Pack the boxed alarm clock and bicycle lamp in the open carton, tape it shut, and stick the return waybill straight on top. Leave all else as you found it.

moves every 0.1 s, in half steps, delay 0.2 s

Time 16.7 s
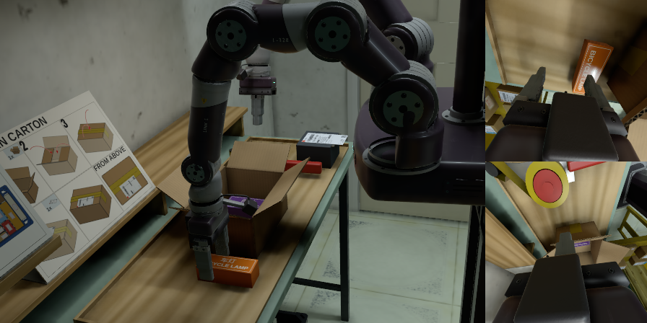C524 R498635608491597476593500463000e538527591 L471663486499600500534500594077e496541478

L518500543
L514526534
Re500502500 L510552520e478544526
L505552508e477544519
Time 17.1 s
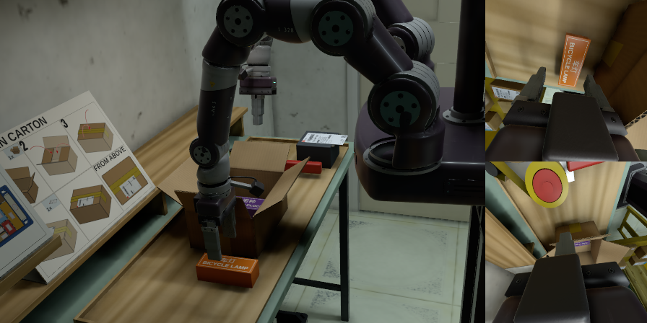C524 R498635607491597476593500463000e538527591 L474662495500600500534500594077e499540484

L503526501500500500500e487526506
Le498506501
hold
hold
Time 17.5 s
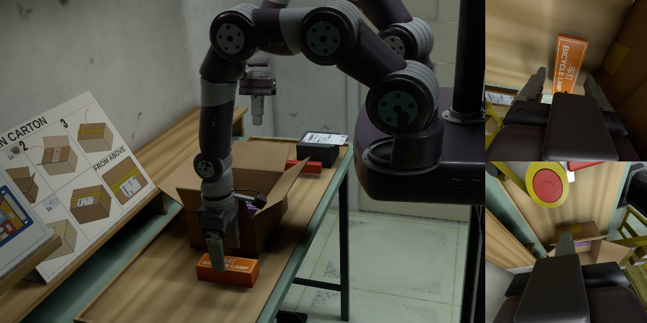C524 R497635607491597476593500463000e538527591 L475669496500600500534499594077e496546487

hold
L488500503
L478502507
L483500503
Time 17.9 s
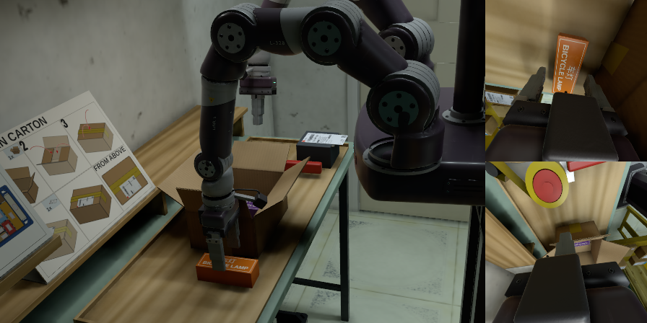C524 R498635607491597476593500463000e538527591 L474669496500600501534499594077e495546487

hold
L502498499
hold
hold
hold
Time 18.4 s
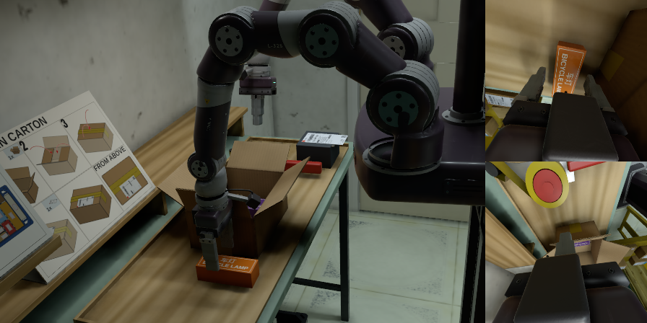C524 R498635607491597476593500463000e538527591 L472669497500600501534499594077e495547487

L502510499
L502522499
L502540499
L501550497
L501534497
